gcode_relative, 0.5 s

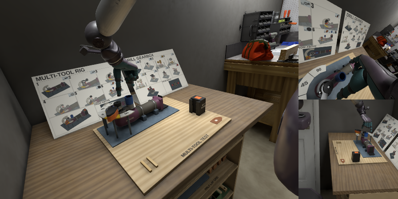R 657 114 185, 0 0 -100, 60 -80 0, 70, tips 15 -11 123, 16 104 124, 6 44 78, -10 40 66, -22 39 60. Base. Camera 106 313 373, 81 -44 -40, -52 -85 -12

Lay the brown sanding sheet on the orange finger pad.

G91 G1 X-10.6 Y-13.8 Z-5.5 A-0.1 B0.1 C3.0 S51.6
M100 (thumb) 0.0 15.2 0.1
M100 (index) -0.2 -13.5 1.5
M100 (middle) -0.6 -0.5 -1.3
